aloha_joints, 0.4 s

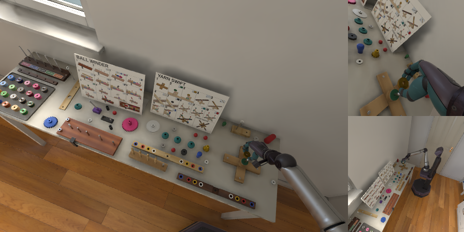R joints 47 37 69 97 -34 35 -4, 580 92 156, 0 0 -100, 84 55 0, 28, tips 15 23 124, 24 67 126, 6 66 125, -10 41 59, -22 41 53. Torso joints 516. Base. Camera 120 439 1058, 50 9 -86, 33 -94 10
[0.814, 0.649, 1.210, 1.687, -0.589, 0.614, -0.073, 0.30, 0.015, 0.023, 0.124, 0.024, 0.067, 0.126, 0.006, 0.066, 0.125, -0.010, 0.041, 0.059, -0.022, 0.041, 0.053, 0.516, 0.000, 0.000, 0.000]

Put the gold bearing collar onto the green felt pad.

[0.869, 0.699, 1.209, 1.666, -0.587, 0.624, -0.150, 0.14, 0.016, 0.030, 0.123, 0.023, 0.064, 0.125, 0.006, 0.064, 0.125, -0.011, 0.042, 0.059, -0.021, 0.041, 0.053, 0.516, 0.000, 0.000, 0.000]
